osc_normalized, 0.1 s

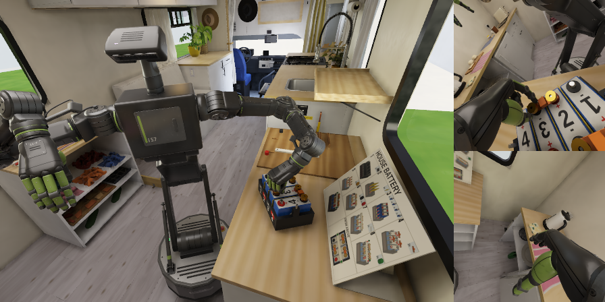R 381 -210 382, 0 -1 -100, 92 39 0, 96, tips 15 -12 123, 21 106 124, 4 106 125, -13 107 122, -28 104 102. L 284 400 135, 1 -1 -100, 2 100 -1, 3, tips 2 -34 125, 29 -59 125, 7 -44 70, -10 -42 61, -22 -40 55. Base. Camera 830 136 726, -82 12 -56, 18 98 -7

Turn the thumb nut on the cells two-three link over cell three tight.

[0.000, 0.000, 0.000, 0.000, 0.000, 0.000, -1.00, 0.000, 0.000, 0.000, 0.000, 0.000, 0.000, 0.000, 0.000, 0.000, 0.000, 0.000, 0.000, 0.000, 0.000, 0.000, 0.000, 0.000, 0.000, 0.000, 0.000, 0.000, 0.83, 0.023, 0.018, 0.001, -0.019, -0.015, -0.001, 0.000, 0.000, 0.000, 0.000, 0.000, 0.000, 0.000, 0.000, 0.000, 0.000, 0.000, 0.000]
